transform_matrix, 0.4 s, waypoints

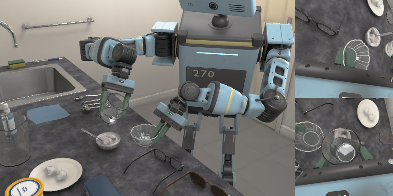R 510 -351 120, 50 -9 -86, 52 -76 38, 75. L 532 -190 35, 43 -49 -76, -38 -86 34, 7. Camera 1431 -8 613, -89 -21 -41, -23 97 0
right matrix: 0.693 0.523 0.496 0.510 0.641 -0.762 -0.093 -0.351 0.329 0.382 -0.864 0.120; gripper: 0.075
left matrix: 0.819 -0.379 0.430 0.532 -0.143 -0.862 -0.486 -0.190 0.555 0.336 -0.761 0.035; gripper: 0.007

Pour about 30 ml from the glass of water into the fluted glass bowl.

right matrix: 0.738 0.298 0.606 0.523 0.440 -0.893 -0.098 -0.397 0.511 0.339 -0.790 0.130; gripper: 0.060
left matrix: 0.824 -0.376 0.424 0.532 -0.144 -0.863 -0.485 -0.189 0.548 0.339 -0.765 0.035; gripper: 0.000
